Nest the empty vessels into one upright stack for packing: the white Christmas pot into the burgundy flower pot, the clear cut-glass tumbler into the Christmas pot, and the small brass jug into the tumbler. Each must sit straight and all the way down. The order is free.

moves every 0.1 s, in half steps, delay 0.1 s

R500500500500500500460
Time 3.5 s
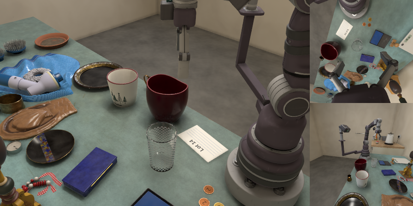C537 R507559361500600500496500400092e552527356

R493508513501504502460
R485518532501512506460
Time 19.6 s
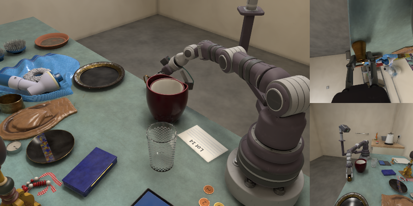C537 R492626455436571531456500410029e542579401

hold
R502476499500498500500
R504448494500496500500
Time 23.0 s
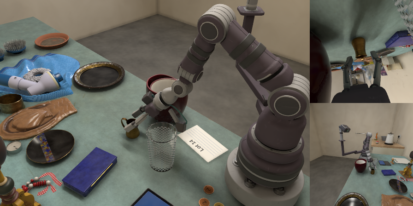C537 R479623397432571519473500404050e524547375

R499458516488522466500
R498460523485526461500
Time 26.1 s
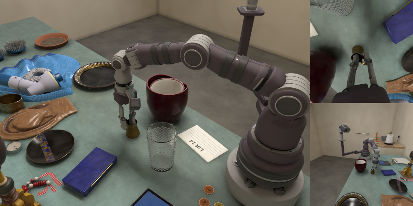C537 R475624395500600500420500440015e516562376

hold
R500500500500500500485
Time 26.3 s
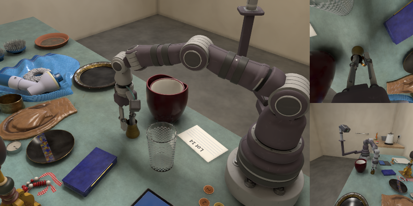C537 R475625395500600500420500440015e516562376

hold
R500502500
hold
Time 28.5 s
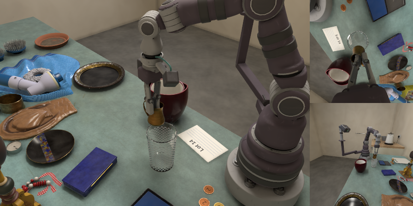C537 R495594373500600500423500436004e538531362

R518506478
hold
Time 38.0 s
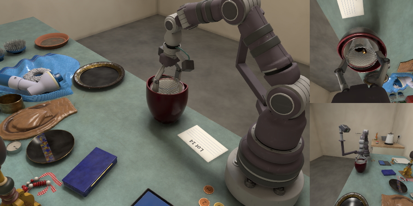C537 R503607418491599511425500434077e535540379

hold
hold
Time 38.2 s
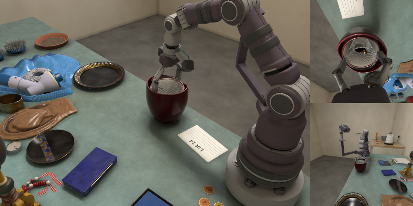C537 R503607418491599510425500434080e534540379

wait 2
R500478500
R501456497500500500512
R510428488
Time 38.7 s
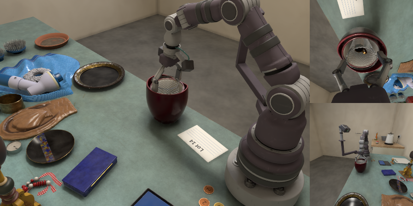C537 R503606418491599510425500434080e535539379

R518416478
R522418473
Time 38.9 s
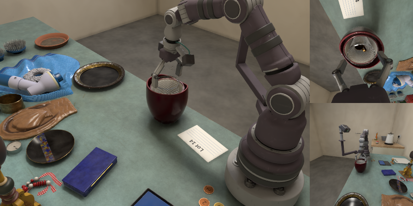C537 R504600417491599511425500434087e537537377

R521432476
R516456483
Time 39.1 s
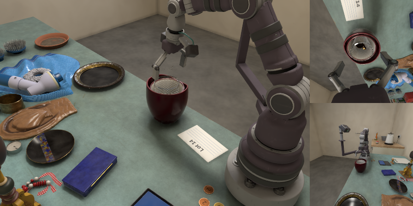C537 R505595416491599511425500434092e539535375

R511476490
R504490496
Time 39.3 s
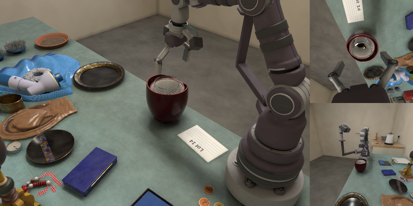C537 R507590414491599511425500434092e541533373

hold
hold
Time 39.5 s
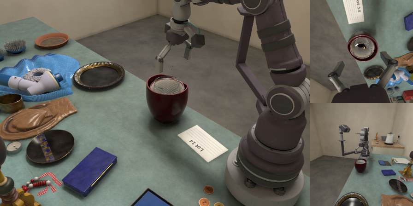C537 R507589413491599510425500434092e541533372

hold
hold
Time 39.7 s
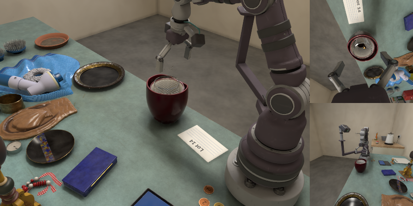C537 R507589413491599510425500434092e541533372

hold
hold
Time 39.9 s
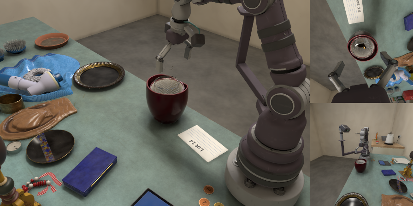C537 R507589413491599510425500434092e541533372

hold
hold
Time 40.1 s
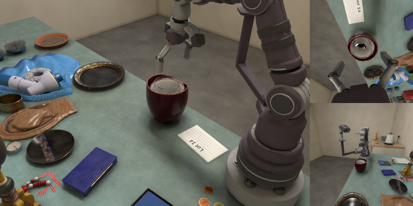C537 R507589413491599510425500434092e541533372

hold
hold
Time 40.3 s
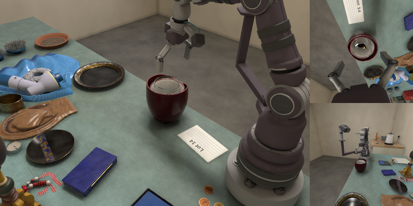C537 R507589413491599510425500434092e541533372

done
